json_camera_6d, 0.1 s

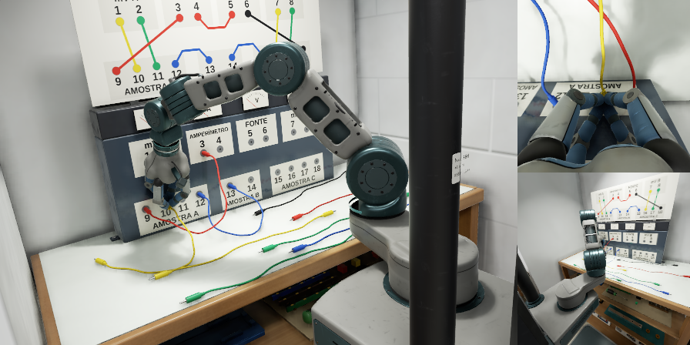R -233 69 1085, -12 77 63, -96 -26 14, 1, tips 0 -12 157, 14 0 157, 0 8 155, -9 0 156. Base. Camera 441, -10 -95 -28
{"arm": {"position": [-0.233, 0.069, 1.085], "rotation": [-0.267, 0.583, -0.767, -0.956, -0.259, 0.136], "gripper": 0.001, "thumb": [0.000, -0.012, 0.157], "index": [0.014, 0.000, 0.157], "middle": [0.000, 0.008, 0.155], "ring": [-0.009, 0.000, 0.156]}, "base": [0.000, 0.000, 0.000]}

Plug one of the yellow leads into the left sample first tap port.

{"arm": {"position": [-0.236, 0.068, 1.090], "rotation": [-0.273, 0.617, -0.738, -0.951, -0.291, 0.108], "gripper": 0.000, "thumb": [0.000, 0.012, 0.141], "index": [-0.021, 0.000, 0.131], "middle": [0.000, -0.022, 0.132], "ring": [0.021, 0.000, 0.132]}, "base": [0.000, 0.000, 0.000]}
